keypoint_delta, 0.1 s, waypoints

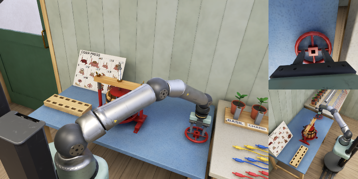R 384 801 875, 0 100 0, 93 0 -36, 58. Base. Camera 832, 1 51 86, 100 -2 0

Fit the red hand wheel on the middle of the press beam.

R500500500554499480446499520 B500500500
